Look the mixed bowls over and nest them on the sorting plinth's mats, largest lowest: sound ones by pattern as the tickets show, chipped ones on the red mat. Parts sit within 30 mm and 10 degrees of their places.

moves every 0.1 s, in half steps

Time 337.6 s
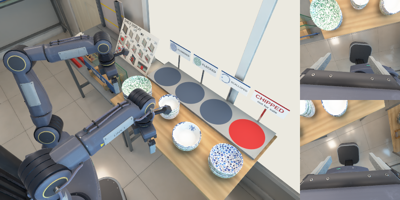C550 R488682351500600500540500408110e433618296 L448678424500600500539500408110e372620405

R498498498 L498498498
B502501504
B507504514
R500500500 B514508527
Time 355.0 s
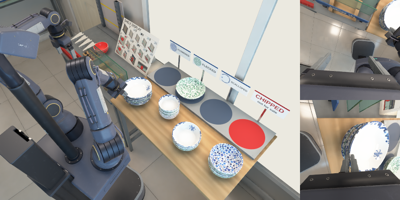C550 R451743463532590529568457560004e430629397 L378677479500600500583500444110e332621416

R502460500497500505500
R507458503494500509500
R507456505490500512500
R509450504487500517500
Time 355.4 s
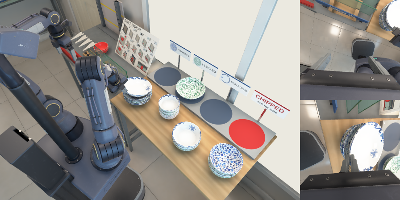C550 R451735464526594522571466562004e441626394 L378677479500600500583500444110e332621416

R507446505487500517500
R507446503490500512500
R504450501495500505500e511492484
R502460500
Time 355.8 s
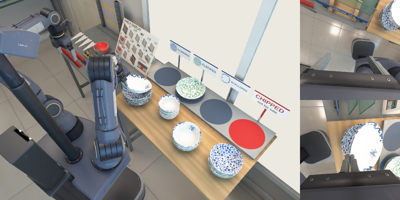C550 R453726465516598514574479564004e450624391 L378677479500600500583500444110e332621416

R500468500
R500482498
hold
R502496498502500500500
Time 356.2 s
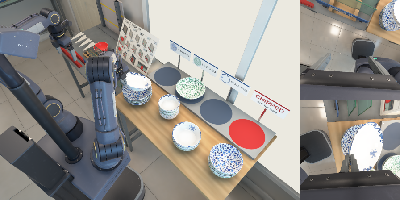C550 R453721465516598514574479564004e450623390 L378677479500600500583500444110e332621416

hold
R502494498
R508480497504500497500
R517466493
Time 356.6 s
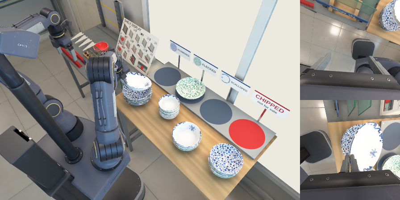C550 R453719465516598514574479564004e451623389 L378677479500600500583500444110e332621416

R544464486
R571472479
R593484475
R602492471
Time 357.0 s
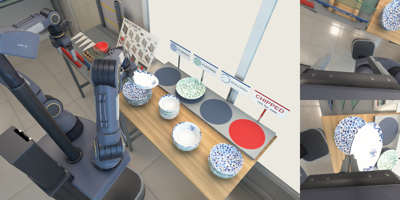C550 R464714462516598515573478564004e458621383 L378677479500600500583500444110e332621416

R608500470
R608506470
R608510470
R606510470
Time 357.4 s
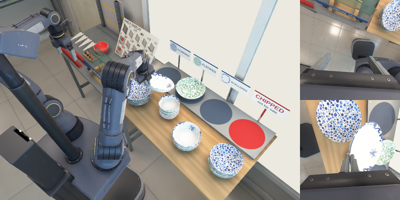C550 R488715456516598515573479564004e467622379 L378677479500600500583500444110e332621416

R605508473
R608508470
R606510470
R608510470
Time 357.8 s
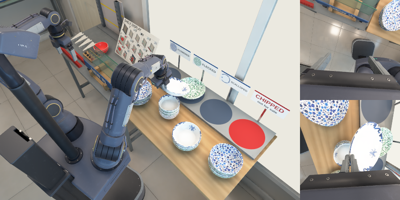C550 R514718449516598515573479564004e476624377 L379677479500600500583500444110e332621416

R607510472e536520510
R608510470e539522511
R606510470
R608510470
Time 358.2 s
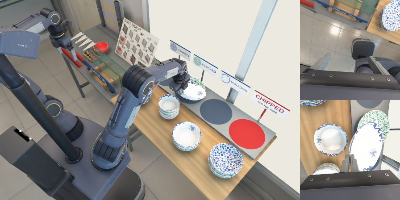C550 R534721444515598514573479564004e485629379 L379677479500600500583500444110e332621416

R607510472
R605512473
R605516473
R602524471
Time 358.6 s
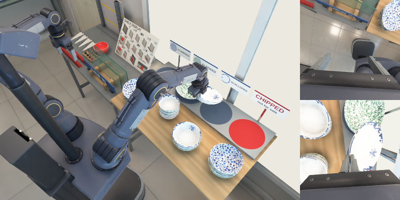C550 R557725438516598514573479564004e497637381 L379677479500600500583500444110e332621416

R597536474
R587552476
R554566482507500493500
R516572485512500486500
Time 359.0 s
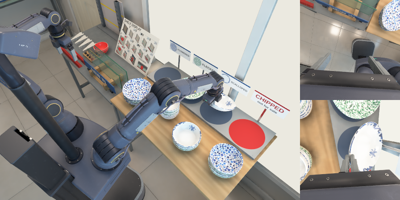C550 R578737432517597516573477564004e508649382 L379677479500600500583500444110e332621416

R491562485518500478500
R481548485522500476500
R481536487522500476500
R484530491519500480500
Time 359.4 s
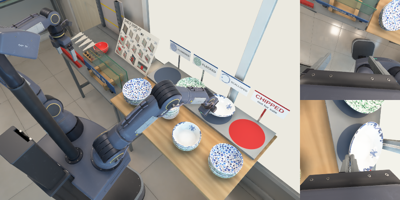C550 R576749429532590529568457560004e508647377 L379677479500600500583500444110e332621416

R487524494515500483500
R489520494512500486500
R493510495510500490500
R495506495509500492500
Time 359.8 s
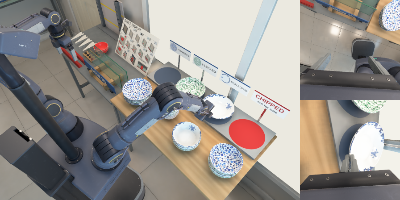C550 R574754428541584536563446555003e510647374 L379677479500600500583500444110e332621416

R497502496
R498500498502500498510
R498500500500500498509
hold
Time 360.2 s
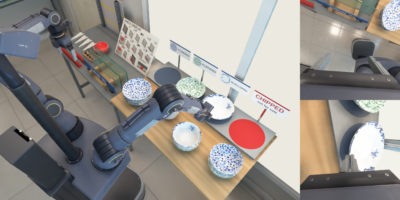C550 R574755428542582537562443554010e510647374 L379677479500600500583500444110e332621416

R498498498502500500500
R497500496
hold
hold
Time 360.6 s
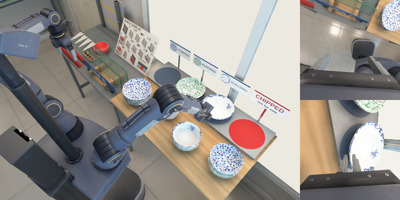C550 R574755428543582538562443554012e510647373 L379677479500600500583500444110e332621416

hold
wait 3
R496498501
hold
hold
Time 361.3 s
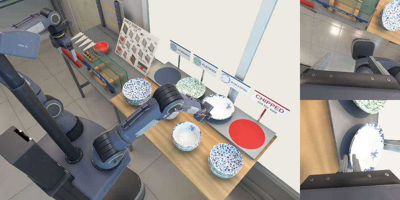C550 R574755428542582538562443554012e510647373 L379677479500600500583500444110e332621416

hold
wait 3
Re503502493
R497492496
R490478490
